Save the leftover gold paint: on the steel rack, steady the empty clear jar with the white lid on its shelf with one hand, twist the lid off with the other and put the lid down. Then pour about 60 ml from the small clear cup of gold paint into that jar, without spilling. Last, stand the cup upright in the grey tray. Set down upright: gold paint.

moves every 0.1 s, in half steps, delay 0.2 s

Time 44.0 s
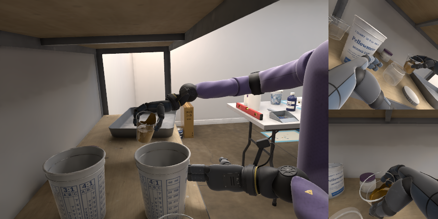C515 R478553406465569437407475526060t518503606i526578607m507578607e589527444 L519571367468524592595500533083t517520600i526400602m507400602e564566262

R512480478521500511500
R512482478521500511500
R513486475523500514500
R516486472527500518500
R517490474530498519500
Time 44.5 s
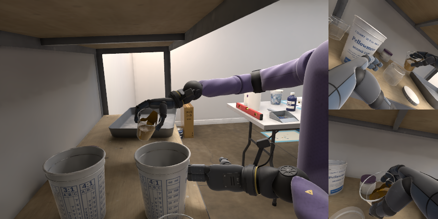C515 R480550402458575450409463521060t518503606i526578607m507578607e590526445 L519571367468524592595500533083t517520600i526400602m507400602e564566262

R517496477530498519500
R515498478530500519500
R514498479530500519500
R511498482530500519500t500513500
R509498486529500520500
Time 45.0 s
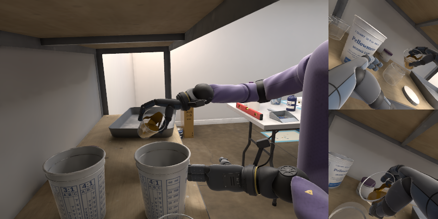C515 R483549397444577471418443508060t518503606i526578607m507578607e594535442 L519571367468524592595500533083t517520600i526400602m507400602e564566262

R509496489529500520500t500516500i500487499m500493500e509528486
R509496489530498519500
R509498486530498519500
R509498486529500517500
R508494490521500514500
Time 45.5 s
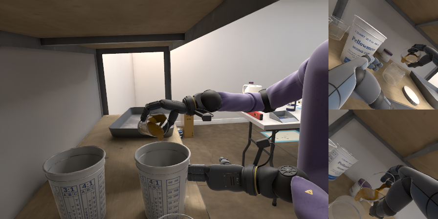C515 R485549395430571492430429490059t517503606i526578607m507578607e597544438 L519571367468524592595500533083t517520600i526400602m507400602e564565262

R505494493512500508500
R503496494506500503500
R503496497
hold
hold
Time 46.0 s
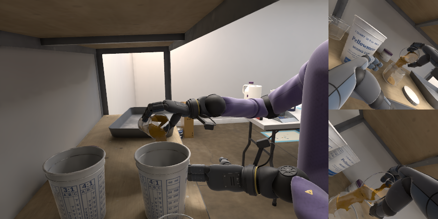C515 R486549394424565501436425480059t517503606i526578607m507578607e598550435 L519571367468524592595500533083t517520600i526400602m507400602e564565262

hold
hold
R501496499501500501500
hold
hold
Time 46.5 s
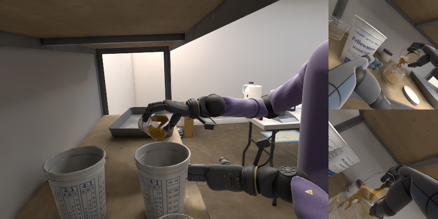C515 R486549394424565501437425480059t517503606i526578607m507578607e598550435 L519571367468524592595500533083t517520600i526400602m507400602e564565262

hold
hold
hold
hold
R503496497499500499500
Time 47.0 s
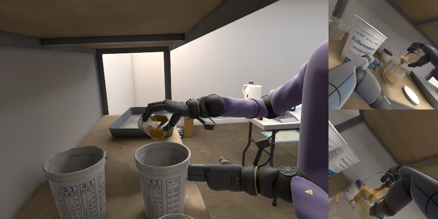C515 R486549394423564502437425480059t517503606i526578607m507578607e598550435 L519571367468524592595500533083t517520600i526400602m507400602e564565262

R501498501488500492500
R497498506477500486500
R497498508471500483500
R497498508473500482500
R497496508473500482500
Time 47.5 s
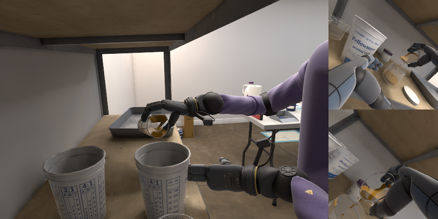C515 R485549395429570493431428488059t517503606i526578607m507578607e597547437 L519571367468524592595500533083t517520600i526400602m507400602e564565262

R498494507471502483500
R497496508471502483500
R495496510473500482500
R492496512473500482500
R491494517471500483500
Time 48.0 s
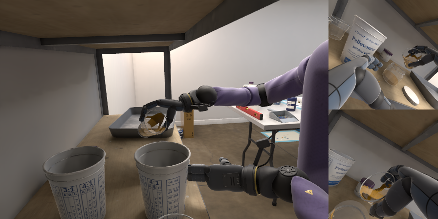C515 R484549397442577473419441507059t517503606i526578607m507578607e595539441 L519571367468524592595500533083t517520600i526400602m507400602e564565262

R490496519471500483500
R492498521475500485500
R495498512486500491500
hold
hold
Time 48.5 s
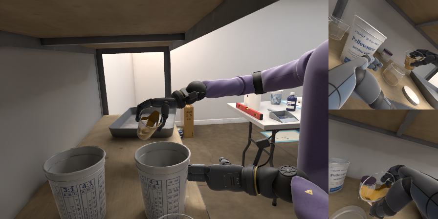C515 R481549401455576454411458519059t517503606i526578607m507578607e591527445 L519571367468524592595500533083t517520600i526400602m507400602e564565262

R504496496500500500500
hold
hold
hold
hold
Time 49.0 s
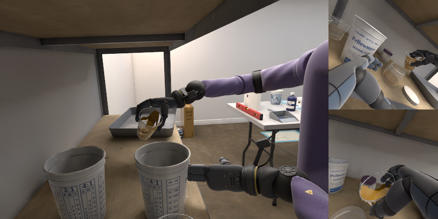C515 R481549401455576453411459519059t517503606i526578607m507578607e591526445 L519571367468524592595500533083t517520600i526400602m507400602e564565262

hold
hold
hold
hold
hold
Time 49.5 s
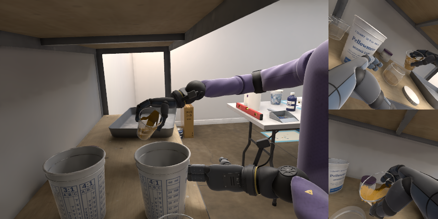C515 R481549401455576453411459519059t517503606i526578607m507578607e591526445 L519571367468524592595500533083t517520600i526400602m507400602e564565262

hold
hold
hold
hold
hold
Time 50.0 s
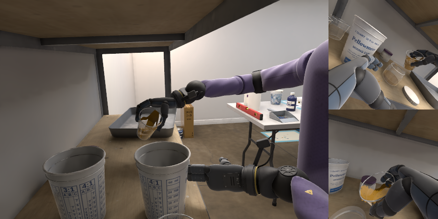C515 R481549401455576453411459519059t517503606i526578607m507578607e591526445 L519571367468524592595500533083t517520600i526400602m507400602e564565262

hold
hold
hold
hold
hold
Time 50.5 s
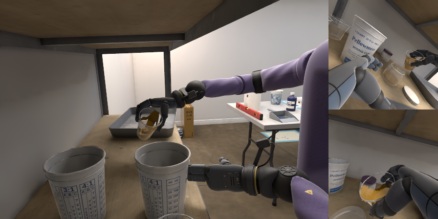C515 R481549401455576453411459519059t517503606i526578607m507578607e591526445 L519571367468524592595500533083t517520600i526400602m507400602e564565262

hold
hold
hold
R501486531493508498500
R501476567483514496500
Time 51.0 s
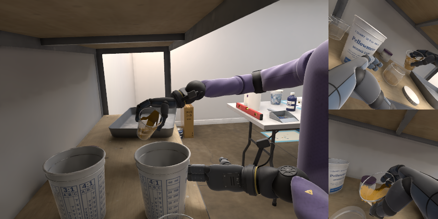C515 R481549401455576453411459519059t517503606i526578607m507578607e591526445 L519571367468524592595500533083t517520600i526400602m507400602e564565262

R501472585479516495500
R500472589478518493500
R497478586481520493500
R497486578482518495500
R499494574482516495500
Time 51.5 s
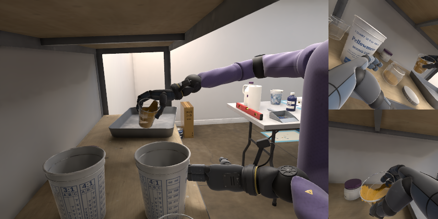C515 R479544421452570447413469537059t517503606i526578607m507578607e593511448 L519571367468524592595500533083t517520600i526400602m507400602e564565262

R500500584479520495500
R499508598475524493500
R502520603474524492500
R503530602472524490500
R505542595474524492500
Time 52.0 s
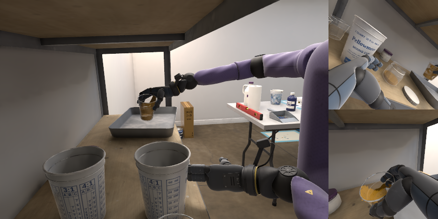C515 R477545445446562443420484558059t517503606i526578607m507578607e593511448 L519571367468524592595500533083t517520600i526400602m507400602e564565262

R505554587475522493500
R505564560482516495500
R503566527492510497500
R504556510
R504538502500502500500
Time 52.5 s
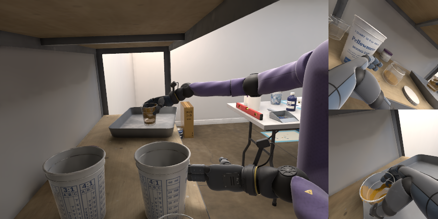C515 R476560467440553440431505572059t517503606i526578607m507578607e586529443 L519571367468524592595500533083t517520600i526400602m507400602e564565262

R504520499
hold
hold
hold
hold
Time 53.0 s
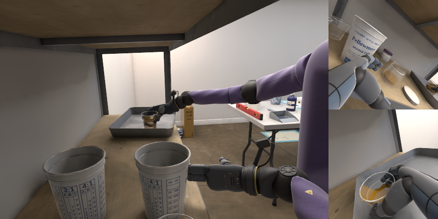C515 R476568468440553440432505573059t517503606i526578607m507578607e584535440 L519571367468524592595500533083t517520600i526400602m507400602e564565262

hold
hold
hold
hold
R503496497
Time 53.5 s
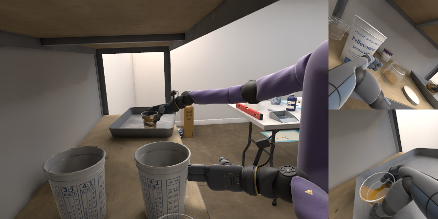C515 R476568468440553441432505573059t517503606i526578607m507578607e584535440 L519571367468524592595500533083t517520600i526400602m507400602e564565262

R503500497
hold
R503502494
R502496496
hold
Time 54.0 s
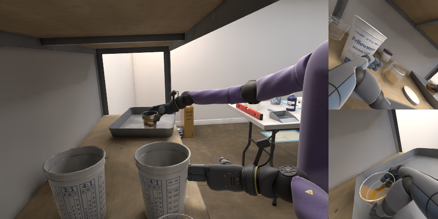C515 R476568468439553441432505573059t517503606i526578607m507578607e583535440 L519571367468524592595500533083t517520600i526400602m507400602e564565262

R503496497
hold
hold
hold
hold
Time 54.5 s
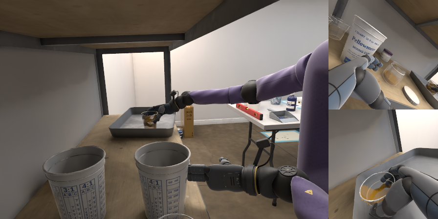C515 R476568468440553441432505573059t517503606i526578607m507578607e583535440 L519571367468524592595500533083t517520600i526400602m507400602e564565262

hold
Rt501511500i500491499m500495500
Rt500503500i500497500m500499500
Rt500499500i500501500m500501500
Rt500497500i500504500m500504500
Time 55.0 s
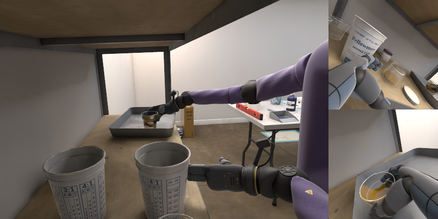C515 R476568468440553441432505573060t517503606i526578607m507578607e583535440 L519571367468524592595500533083t517520600i526400602m507400602e564565262

Rt500495500i500506500m500506500
Rt500488498i500514500m500512500
Ri500512500
Ri500507500
hold
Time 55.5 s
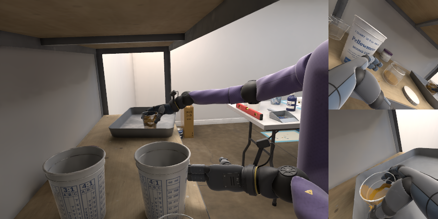C515 R476568468440553441432505573074t517496606i526585607m507585607e583535440 L519571367468524592595500533083t517520600i526400602m507400602e564565262

hold
hold
Rt499500500
hold
hold
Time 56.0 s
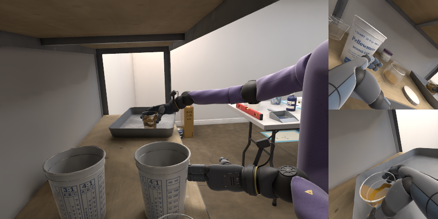C515 R476568468440553441432505573083t517488604i526592607m507592607e583535440 L519571367468524592595500533083t517520600i526400602m507400602e564565262

hold
hold
hold
hold
hold
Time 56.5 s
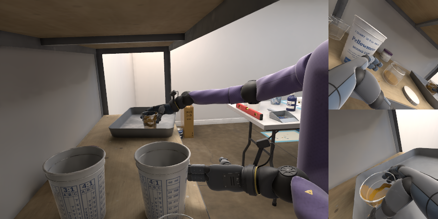C515 R476568468440553441432505573083t516489604i526592607m507592607e583535440 L519571367468524592595500533083t517520600i526400602m507400602e564565262

R504494496
hold
R503494497
hold
hold
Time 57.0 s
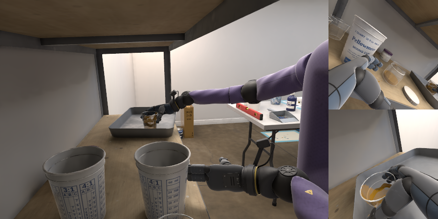C515 R477568468440553441432505573083t516489604i526592607m507592607e584535440 L519571367468524592595500533083t517520600i526400602m507400602e564565262

R506494500
R517488509
R529480520
R539472532
R546466539
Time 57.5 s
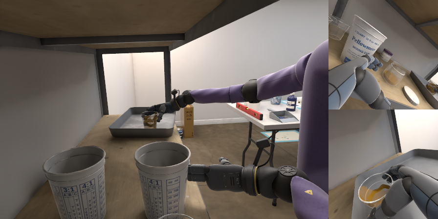C515 R478567470440553441432505573083t516489604i526592607m507592607e585535441 L519571367468524592595500533083t517520600i526400602m507400602e564565262

R550464541
R549464539
R544468533
R534476526
R519486512
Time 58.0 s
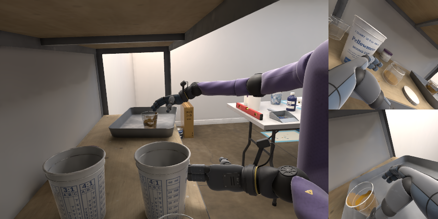C515 R490559482439553441432505573083t516489604i526592607m507592607e590529444 L519571367468524592595500533083t517520600i526400602m507400602e564565262

hold
hold
hold
hold
hold
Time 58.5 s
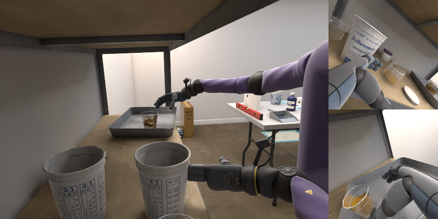C515 R493557485439553441432505573083t516489604i526592607m507592607e592527445 L519571367468524592595500533083t517520600i526400602m507400602e564565262

hold
hold
hold
hold
hold
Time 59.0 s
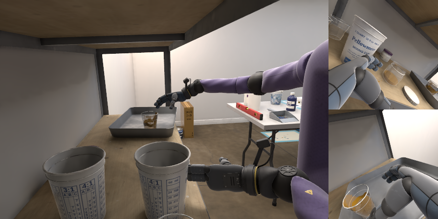C515 R493557485439553441432505573083t516489604i526592607m507592607e592527445 L519571367468524592595500533083t517520600i526400602m507400602e564565262

hold
hold
hold
hold
hold
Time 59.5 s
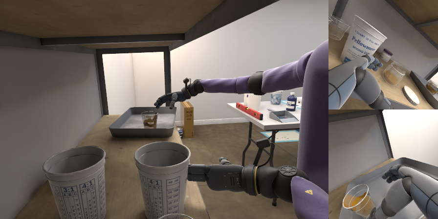C515 R493557485439553441432505573083t516489604i526592607m507592607e592527445 L519571367468524592595500533083t517520600i526400602m507400602e564565262

hold
hold
hold
hold
hold
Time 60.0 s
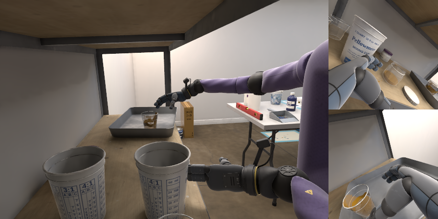C515 R493557485439553441432505573083t516489604i526592607m507592607e592527445 L519571367468524592595500533083t517520600i526400602m507400602e564565262

done
